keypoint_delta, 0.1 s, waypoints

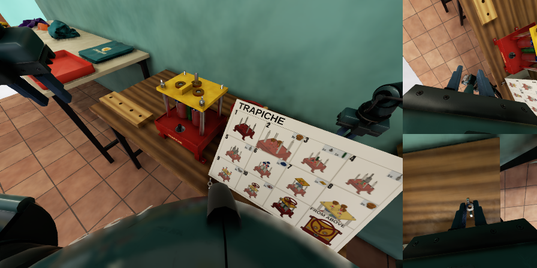R 526 423 363, 10 99 14, 85 -1 -52, 17. L -307 177 261, -6 96 26, 97 -1 24, 34. Base. Head 6 48. Camera 532, 0 74 67, 100 0 0

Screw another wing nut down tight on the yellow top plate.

R454478511510499492482500511 L500500500 B501500500 E501500
